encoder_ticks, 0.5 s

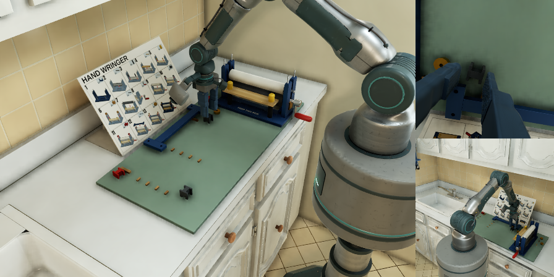R joints 26 54 89 0 37 -1, 580 -263 57, -1 0 -100, 41 91 0, 38. Torso joints 330. Base. Camera 290 936 852, 18 -78 -60, -98 -22 -2
2338,2668,3059,2045,2467,2038,38,330,0,0,2048

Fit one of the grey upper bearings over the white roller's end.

2341,2692,3055,2045,2445,2036,38,330,0,0,2048
